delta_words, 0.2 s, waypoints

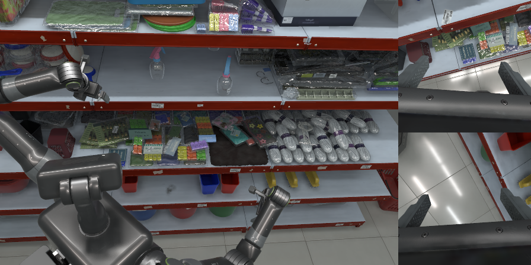R 340 1188 676, -15 94 30, 35 -23 91, 110. L -351 798 909, 5 85 53, 97 9 -24, 110. Camera 2168, 5 73 68, 100 -7 0

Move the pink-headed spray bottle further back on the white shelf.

R left 3 away 5 tipaway 1 tipleft 1 close 24 L right 5 down 3 away 1 ccw 3 tipright 4 close 16
